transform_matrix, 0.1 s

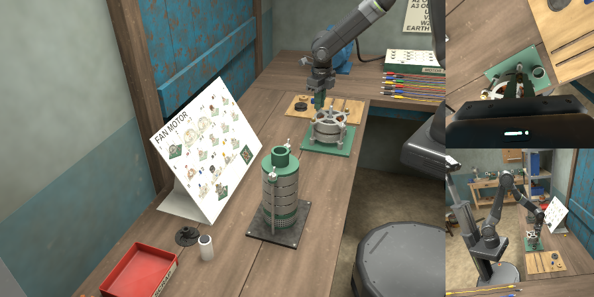R 470 150 121, 0 0 -100, -3 -100 0, 13. Base. Camera -145 1156 726, 63 -54 -56, -69 -72 -9
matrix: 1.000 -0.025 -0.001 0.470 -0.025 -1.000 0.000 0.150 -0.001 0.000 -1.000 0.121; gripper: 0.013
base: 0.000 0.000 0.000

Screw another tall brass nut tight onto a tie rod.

matrix: 0.871 -0.492 -0.001 0.471 -0.492 -0.871 0.000 0.149 -0.001 0.001 -1.000 0.121; gripper: 0.000
